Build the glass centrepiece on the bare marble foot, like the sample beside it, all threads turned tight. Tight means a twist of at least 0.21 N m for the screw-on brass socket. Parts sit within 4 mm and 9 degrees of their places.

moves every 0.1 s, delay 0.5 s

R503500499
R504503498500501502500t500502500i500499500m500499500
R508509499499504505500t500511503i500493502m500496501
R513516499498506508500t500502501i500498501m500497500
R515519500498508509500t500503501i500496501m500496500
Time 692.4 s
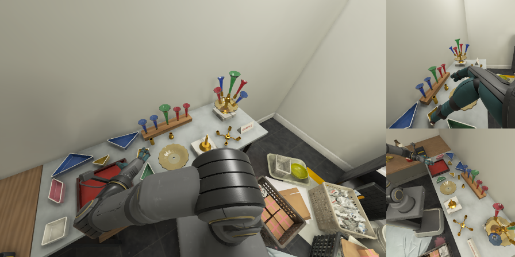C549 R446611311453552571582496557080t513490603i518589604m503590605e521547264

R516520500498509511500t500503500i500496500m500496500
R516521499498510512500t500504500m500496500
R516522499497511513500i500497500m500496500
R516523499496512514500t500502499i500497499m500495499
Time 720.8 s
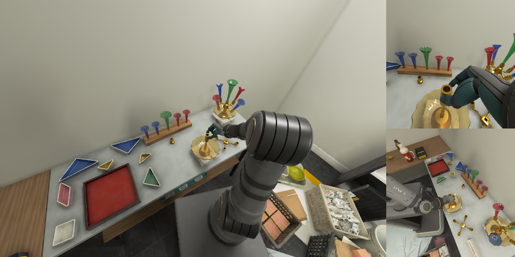C549 R522639359443582492486500599009t513523604i513553605m506538553e547546284

R502506501501500499500
R502510501
R502513500
R503514500
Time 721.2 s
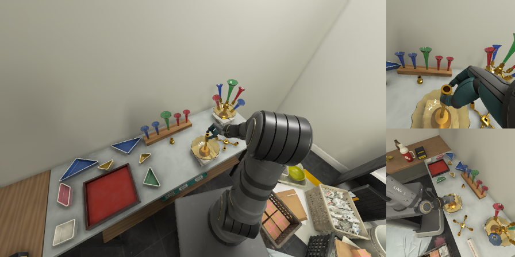C549 R522639359443582492486500599009t513523604i513553605m506538553e547546284

R503515500
R503514500
R502513500
hold
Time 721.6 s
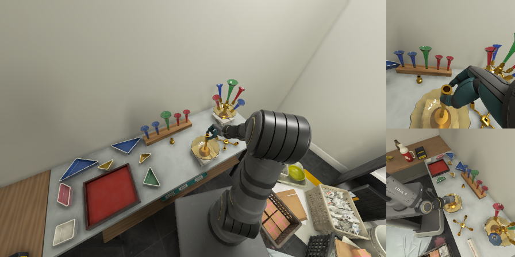C549 R522641360443582493486500599009t513523604i513553605m506538553e547547285

R503505501
hold
R503501501
hold
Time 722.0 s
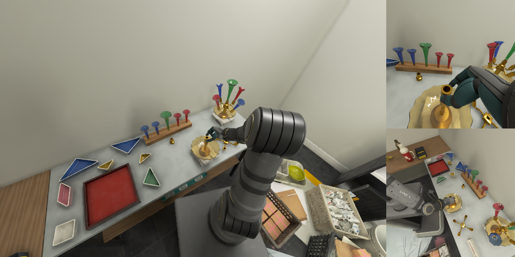C549 R522646359443582492486500599009t513523604i513553605m506538553e548548289

hold
hold
R503509500
R503519500
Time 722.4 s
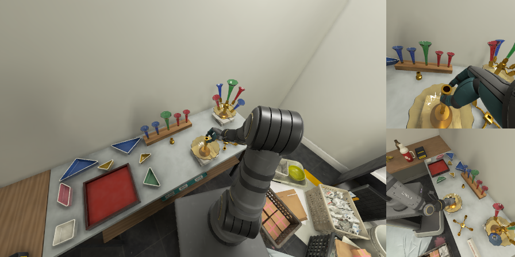C549 R522648360443582492486500599009t513523604i513553605m506538553e549549291

R503527500
R503529501
R503527501
R503523501t501510498i501490497
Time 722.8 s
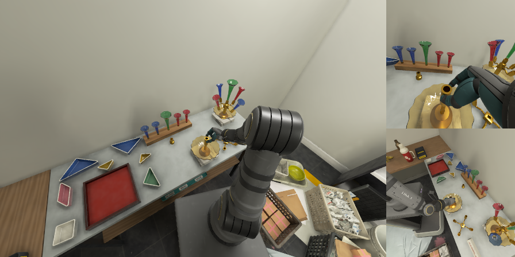C549 R522648360443582492486500599009t513523604i513553605m506538553e549549291

R502516501t500503499i500496499
R502509501t500499500i500501500
R502504500t500499500
Rt500499500i500502500
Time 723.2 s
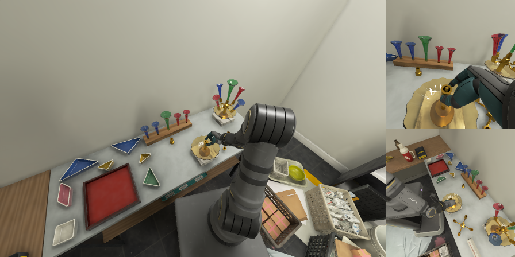C549 R522656359443582492486500599009t513523604i513553605m506538553e550552297

Rt500498500i500502500
R503501501t500497500i500503500
hold
Rt500499500i500503500m500499504
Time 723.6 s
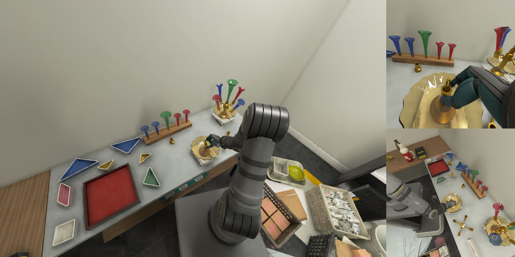C549 R522662359443582492486500599011t513522604i513554606m506538553e552556302

Rt500501500m500500505
R503500501t500501500m500500505
R503499501m500500505
Rm500500502
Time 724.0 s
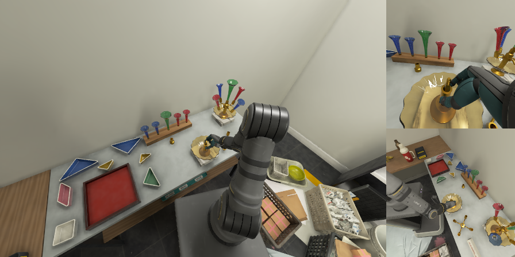C549 R522662359443582492486500599015t513519604i513557606m506538553e552556302

Rm500500502
Rm500500502
hold
hold
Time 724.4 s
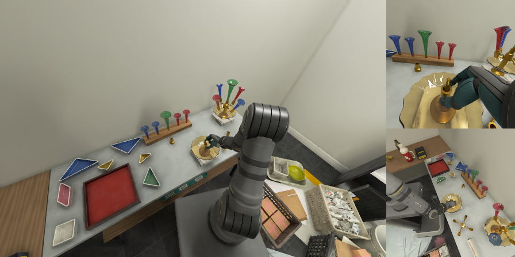C549 R522662359443582492486500599016t513520604i513559606m506537558e552556302

R505493502t500497500i500502500
R508485502
R511478502t500495500i500505500
R513476502500501500500t500498500i500502500
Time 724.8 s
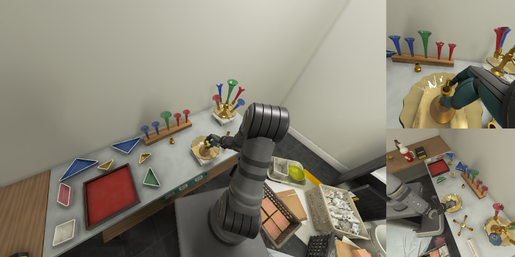C549 R522662359443582492486500599016t513520604i513559606m506537561e552556302

R518480505500504500500t500497500i500503500
R524486509500507499500
R534497516500512498500t500497500i500502500
R543507523500515498500t500498500
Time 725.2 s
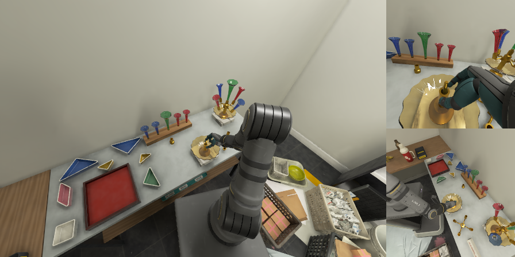C549 R523658360443582492486500599019t513518604i513561606m506537562e551555300

R549517528500517497500i500501500
R552523530500518497500t500499500i500502500
R552526530500518496500
R550528529500518497500
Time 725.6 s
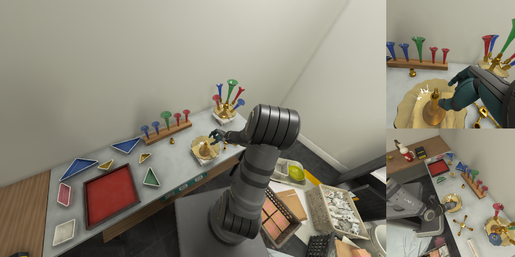C549 R529652362444583495492500600023t512515604i513564606m506537562e551551295

R546532526500515497500
R540534523500513497500
R529533517500509497500
R518528511500507498500
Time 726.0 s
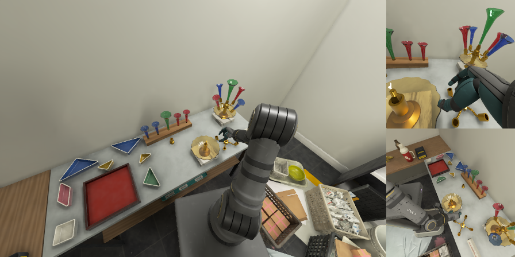C549 R545657371446584506512501599026t512513604i513566606m506537562e555555300

R509518505
hold
hold
hold
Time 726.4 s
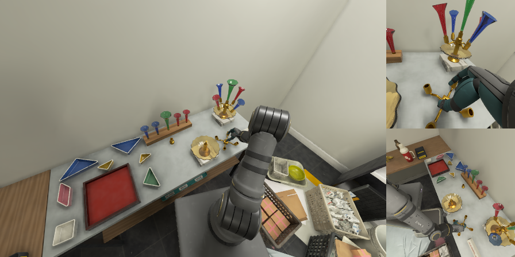C549 R560668380451586514529501596026t512513604i513567606m506537562e560564309

hold
hold
hold
R503509502501500500500
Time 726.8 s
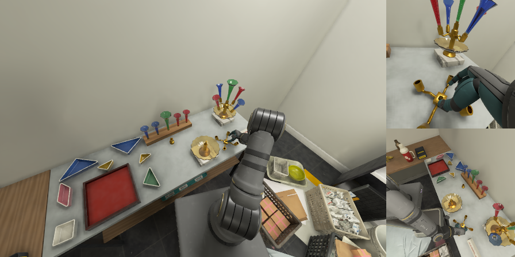C549 R563674382453587516534501594026t512513604i513567606m506537562e562569313

R503517502
R503523502
R503523502t500503500i500497500
R503521501t500505500i500495500
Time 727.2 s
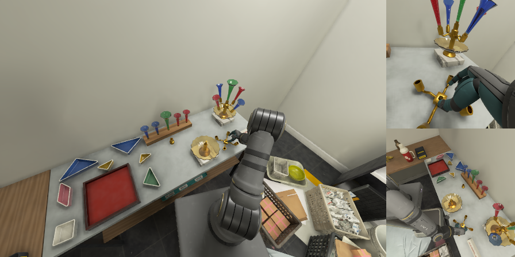C549 R563674382453587516534501594026t512513604i513567606m506537562e562569313

R502518501i500495500
R502512501t500505500i500493500
Rt500504500i500493500
Rt500504500i500493500
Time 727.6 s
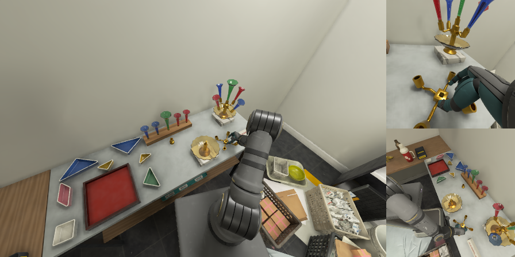C549 R563680382453587517534500594026t512513604i513567606m506537562e563573315

Rt500504500
Rt500501500i500496499
Rt501510497i502487496m500500499
R503501501t502520494i504478492m500500497
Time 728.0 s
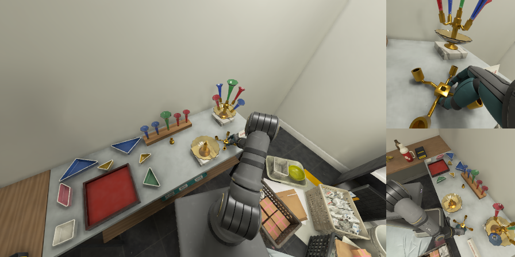C549 R563685382453587517534500594018t512518604i513560606m506537562e563578318

Rt503527490i505473489
Rt502523492i503477491m500500497
Rt502515496i502485495m500500497
Rt501511498i502488497
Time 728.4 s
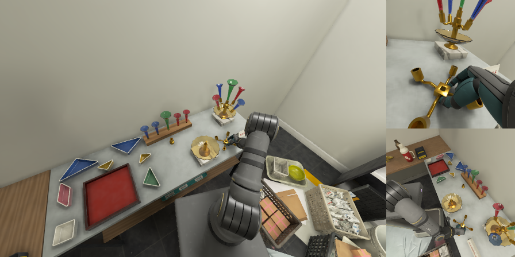C549 R563685382453587517534500594015t512519605i512557606m506537562e564578318

R503498501m500500497
R503489501500501500500t501512497
R503478502500504500500m500500498
R504470505499510500500t502514496i502487496m500500498
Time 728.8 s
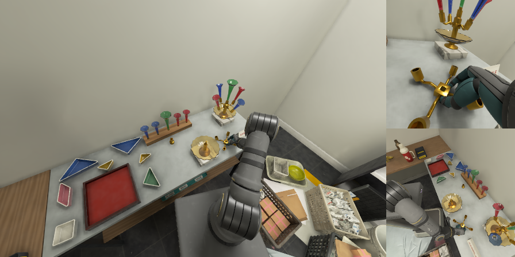C549 R563686382453587517534500594013t512520604i512555605m506537558e564578318

R504469507498516501500t502512497i502488496
R504471508498520501500t502515496i502485495m500501498
R503474508498522501500t502518495i503483494
R501477507498522501500t502521494i503481493
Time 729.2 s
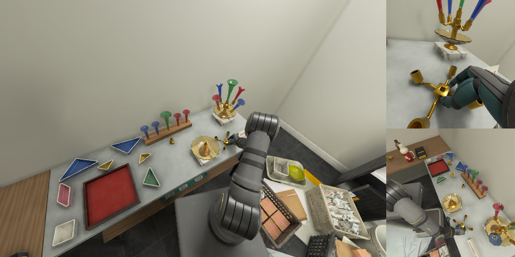C549 R563684382453587517534500594014t512520604i513555606m506537555e563577317

R500480506498522501500t503523493i504478492
R497482503498522500500t503525491i504476490
R496483501498523499500t504526490i505475489
R494484498498523499500
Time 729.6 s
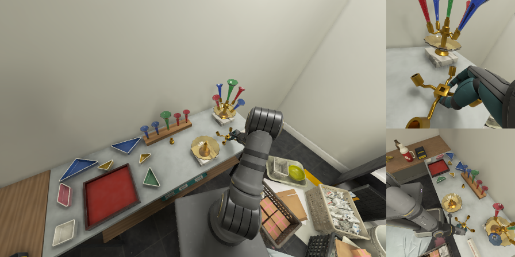C549 R563673384456587524551502586014t512520604i512555605m506538553e560568313

R492486496498523499500t506525491i500474488
R490487494499522499500
R490486493500522498500
R489485492500523498500
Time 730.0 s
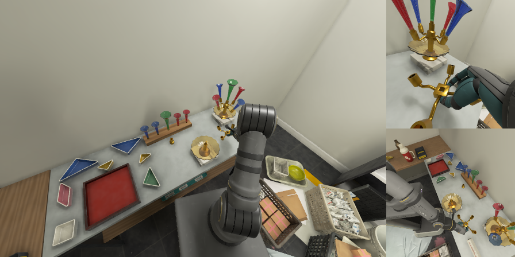C549 R562666386464587532573505569012t511521604i517555606m506538553e551562309

R485484491501522498500
R482484491501522498500
R481485490502522497500t507526491
R481485489502522497500
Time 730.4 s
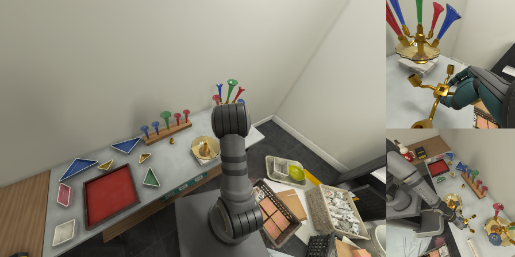C549 R557661384475589539588505547013t512521604i516555606m506538553e533559306

R480486488502522497500
R480486486502522497500
R479486486502522497500e460546470
R478487485502522497500
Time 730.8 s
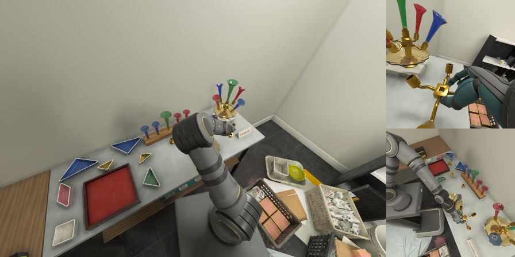C549 R552656381487589544598503521013t511521604i517555606m506538553e510564300

R478487485503522497500
R478488484503522497500t507526491i501475489
R478489483503522497500
R478490482503522497500
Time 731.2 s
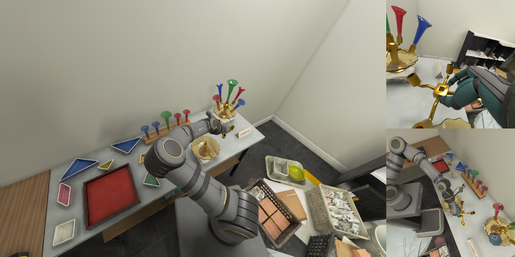C549 R545651377502588547600500494013t513521604i517555606m506538553e491577291

R478490483503521497500i505476490
R479491483503521497500t500526490
R480492484503522497500
R481494485504522498500
